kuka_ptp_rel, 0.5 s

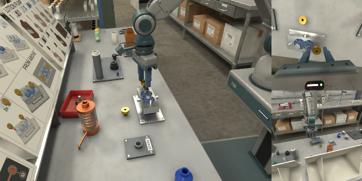R joints 6 32 3 98 -3 50 161, 582 -31 897, 0 0 -100, 30 -95 0, 46. Torso joints 461. Base. Camera 681 594 1296, -8 -81 -57, -99 13 -4

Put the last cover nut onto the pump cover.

PTP_REL {A1 5.48, A2 -0.87, A3 7.51, A4 -0.87, A5 -4.69, A6 2.33, A7 -31.55}
